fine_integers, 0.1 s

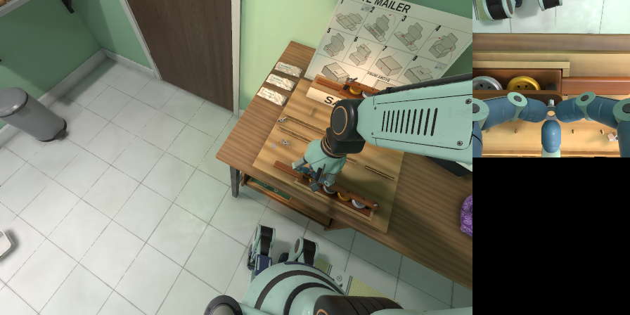R 286 78 86, -1 -1 -100, 66 75 -1, 10, tips 0 -13 133, 11 6 133, -11 6 133. Base. Camera 37 227 615, 39 12 -91, 29 -96 0
28555,7829,8598,-11120,-29340,108,981,0,-1298,13309,1134,642,13287,-1103,630,13285,0,0,0

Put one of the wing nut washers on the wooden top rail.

28393,7838,8137,-11127,-29328,110,0,0,-360,12611,-81,-37,12305,109,-54,12307,1,1,5
